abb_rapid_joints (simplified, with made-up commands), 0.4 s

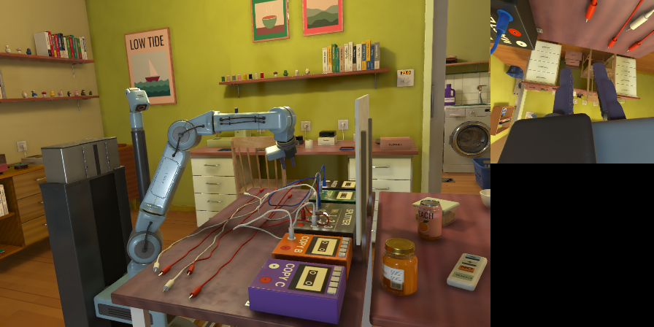R joints -33 20 -18 72 7 96 50, 529 273 140, 2 51 -86, -92 -33 -22, 23. Torso joints 174. Base. Camera 853 -972 392, -37 91 -19, 93 36 -7
MoveAbsJ [-32.7,20.1,-18.2,72.2,7.1,95.5,50.2], v10, fine, tool0;
g_MoveTo 23.1;
Set_torso [173.8];
Set_base [0.0,0.0,0.0];

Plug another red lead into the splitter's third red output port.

MoveAbsJ [-29.8,17.3,-18.4,87.8,25.1,86.0,52.0], v200, fine, tool0;
